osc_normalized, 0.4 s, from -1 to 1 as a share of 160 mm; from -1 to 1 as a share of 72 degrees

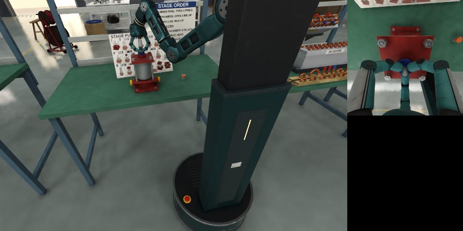R 471 340 999, 2 1 -100, -50 -87 -2, 12, tips 0 -14 136, 13 7 135, -12 7 135. Base. Camera -584 349 1328, 78 -14 -62, -20 -98 -3

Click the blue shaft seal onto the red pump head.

[-0.002, -0.002, -0.035, 0.000, 0.000, 0.000, 1.00, 0.000, 0.034, -0.027, -0.049, -0.028, -0.038, 0.039, -0.028, -0.039, 0.000, 0.000, 0.000]
